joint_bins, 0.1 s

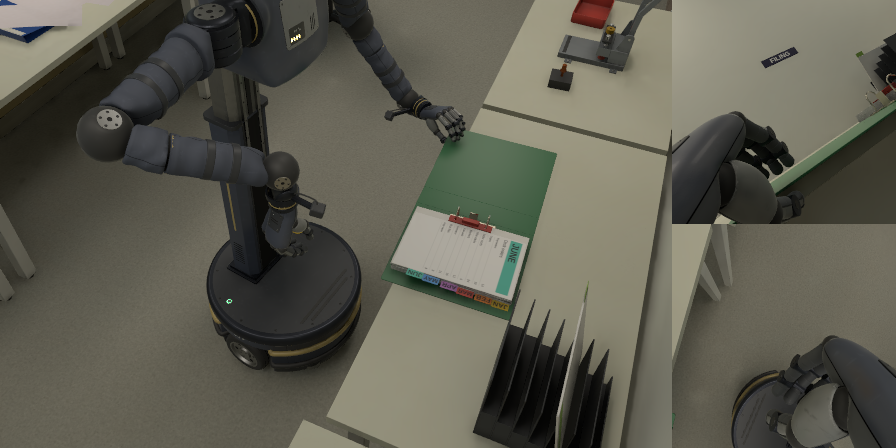R joints 90 86 -118 127 -107 67 -33, 354 -331 961, 13 60 -79, -17 -77 -62, 13, tips 15 33 124, 21 61 126, 4 61 126, -13 62 122, -27 63 109. L joints -12 32 -14 44 4 73 25, 375 382 756, 81 -32 -50, -47 18 -87, 25, tips 15 -27 124, 21 -67 125, 4 -67 125, -13 -67 121, -27 -70 109. Torso joints 807. Base. Camera 908 -1050 1990, -38 57 -73, 84 55 0

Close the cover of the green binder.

128 128 128 128 128 128 128 34 128 128 128 128 128 128 128 128 128 128 128 128 128 128 128 127 128 128 130 128 127 128 68 128 128 128 128 128 128 128 128 128 128 128 128 128 128 128 128 128 128 128
